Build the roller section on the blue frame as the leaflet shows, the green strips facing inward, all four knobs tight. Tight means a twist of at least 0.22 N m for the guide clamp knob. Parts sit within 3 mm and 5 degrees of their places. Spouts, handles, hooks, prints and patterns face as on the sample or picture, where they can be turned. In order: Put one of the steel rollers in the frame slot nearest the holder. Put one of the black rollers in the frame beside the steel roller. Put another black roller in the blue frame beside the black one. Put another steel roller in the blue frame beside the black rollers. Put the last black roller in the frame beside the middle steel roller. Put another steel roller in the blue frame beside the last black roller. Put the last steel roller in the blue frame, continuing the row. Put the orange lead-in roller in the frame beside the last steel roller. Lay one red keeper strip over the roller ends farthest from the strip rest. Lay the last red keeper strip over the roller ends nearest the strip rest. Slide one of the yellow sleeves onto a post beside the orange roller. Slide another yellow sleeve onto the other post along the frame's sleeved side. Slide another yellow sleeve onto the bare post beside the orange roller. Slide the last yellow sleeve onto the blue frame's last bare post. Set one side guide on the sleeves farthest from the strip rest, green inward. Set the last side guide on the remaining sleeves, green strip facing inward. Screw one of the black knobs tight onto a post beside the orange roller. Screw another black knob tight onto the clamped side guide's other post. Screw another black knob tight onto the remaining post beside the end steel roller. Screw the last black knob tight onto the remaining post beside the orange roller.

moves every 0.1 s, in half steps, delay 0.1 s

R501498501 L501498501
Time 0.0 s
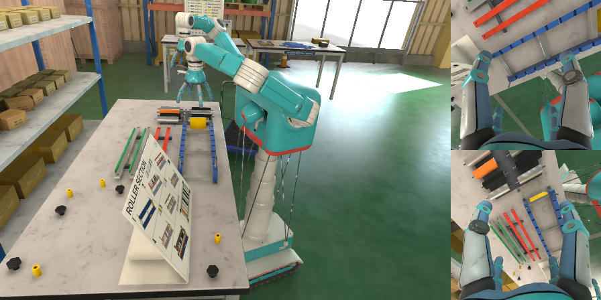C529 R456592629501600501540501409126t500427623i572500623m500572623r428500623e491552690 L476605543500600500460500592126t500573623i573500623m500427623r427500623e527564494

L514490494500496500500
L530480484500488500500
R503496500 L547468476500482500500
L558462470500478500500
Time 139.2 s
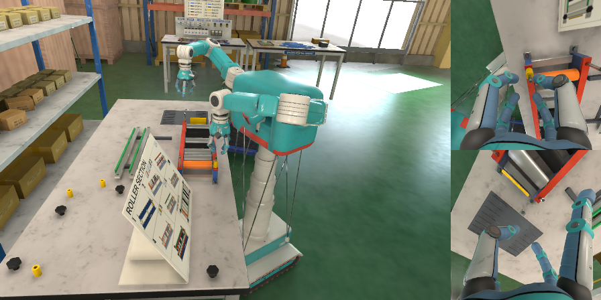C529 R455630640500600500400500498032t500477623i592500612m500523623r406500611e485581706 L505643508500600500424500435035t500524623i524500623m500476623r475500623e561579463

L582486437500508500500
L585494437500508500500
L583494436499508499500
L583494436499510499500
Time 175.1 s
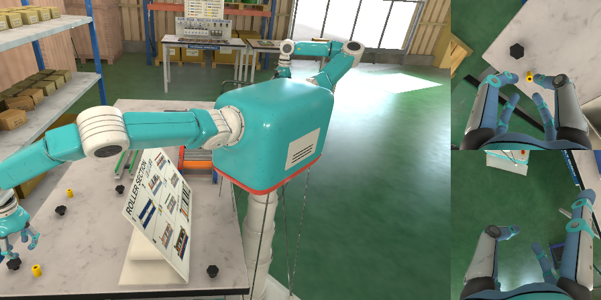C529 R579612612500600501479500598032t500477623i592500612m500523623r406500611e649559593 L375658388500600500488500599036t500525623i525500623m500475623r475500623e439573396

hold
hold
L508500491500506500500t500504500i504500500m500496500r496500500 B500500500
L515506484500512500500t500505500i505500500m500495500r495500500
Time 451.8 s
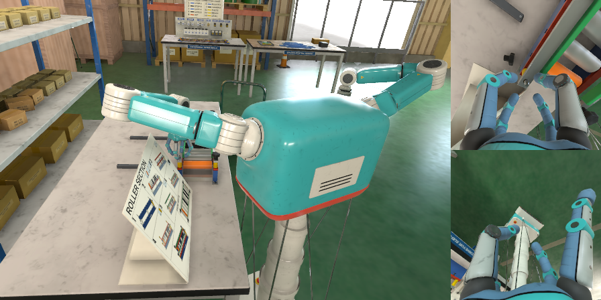C529 R640630563500600500534500406032t500477623i592500612m500523623r406500611e699561525 L463652508501600500506500600039t500527623i527500623m500474623r473500623e433575446

L501496499500388500500
L500498497499388499500
L499498499499388499500e501496501
L500498500500390500500t500496500i496500500m500504500r504500500
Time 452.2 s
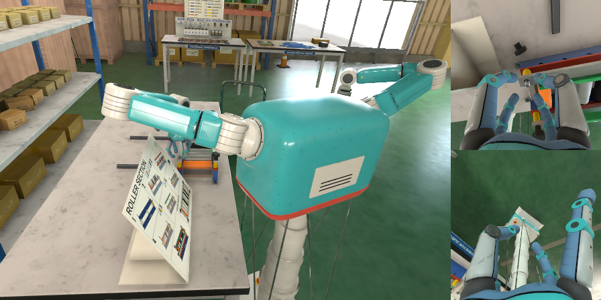C529 R640630563500600500534500406032t500477623i592500612m500523623r406500611e699561525 L464651507501600500431500573039t500527623i527500623m500474623r473500623e433575446

L503498500500390500500t500495500i495500500r505500500
L501496499499398499500t500495500m500504500
L499498499499438499500t500495500i495500500m500505500r505500500
L500498500500488500500t500498499i498500499m500502499r502500499
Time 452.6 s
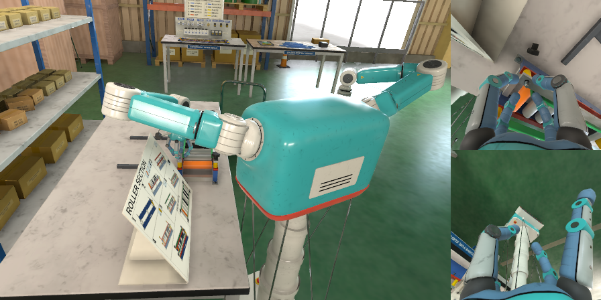C529 R640630563500600500534500406032t500477623i592500612m500523623r406500611e700561525 L464651508501600500400501502031t500522623i523500623m500477623r477500623e433574446

L501498499501546501500t500493497i490500496m500510496r510500496e501494501
L501498499501588501500t500498499i497500499m500503499r503500499
L500496500500608500500t500492497i489500496m500511496r511500496
L500498500500610500500t500489495i484500492m500516492r516500492
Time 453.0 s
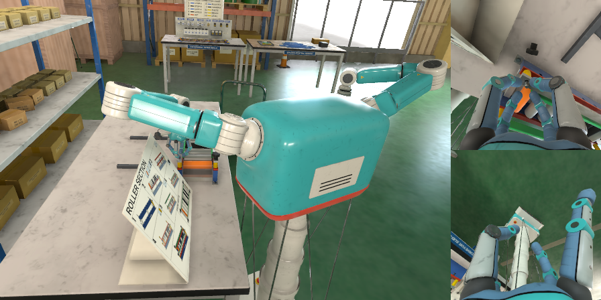C529 R640630563500600500534500406032t500477623i592500612m500523623r406500611e700561525 L463652508500600500401500516021t500517622i517500621m500483621r483500621e433574446

L501498499501610501500t500503502i503500502m500497502r497500502
L500498497501612501500e501496501
L500496497500612500500
L500496500500612500500
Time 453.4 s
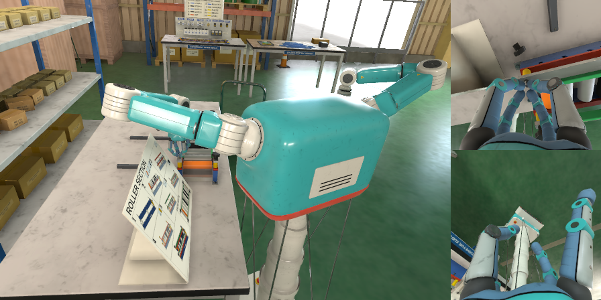C529 R640630563500600500534500406032t500477623i592500612m500523623r406500611e700561525 L464652508501600500453500588015t500515622i513500621m500487621r487500621e433574446

L501498499501610501500
L501498499501610501500
L501498499500610500500
L500498500500612500500e500496500
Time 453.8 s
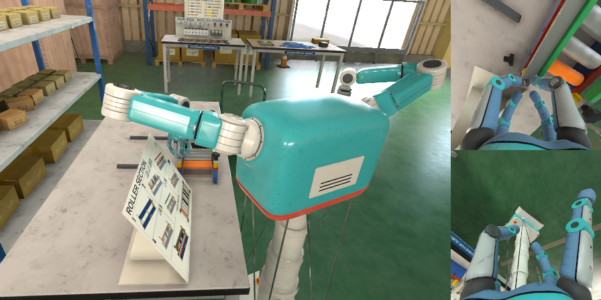C529 R640630563500600500534500406032t500477623i592500612m500523623r406500611e699561525 L464651507500600500532500595023t500519623i518500623m500482623r482500623e433575446

L499498499501612501500
L500496500501610501500
L501498499500610500500
L500498500500612500500
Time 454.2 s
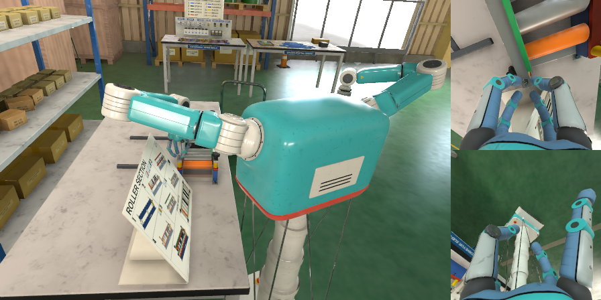C529 R640630563500600500534500406032t500477623i592500612m500523623r406500611e699561525 L463651508500600500591500542023t500519623i518500623m500482623r482500623e433575446

L500498500500612500500e500498500
L501498499500610500500
L501496499501610501500
L500498497501610501500
